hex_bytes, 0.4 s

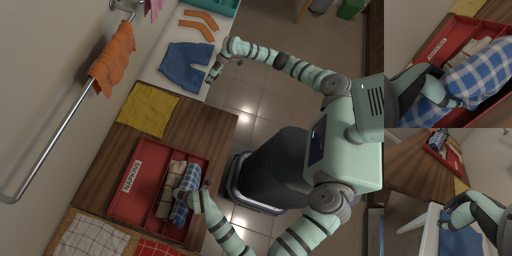R 182 926 640, 0 100 0, -72 0 -69, 25, tips 13 20 104, 18 58 105, 3 58 105. L 40 953 71, 18 98 -5, 93 -19 -31, 46, tips 14 -3 104, 16 -63 105, 2 -61 106. Base. Camera 1024, 8 92 37, 100 -8 0

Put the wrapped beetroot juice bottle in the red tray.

800800800800800800B1280080080080080080080080080080B8638B18008008009AD800800800800800800800800800800800800
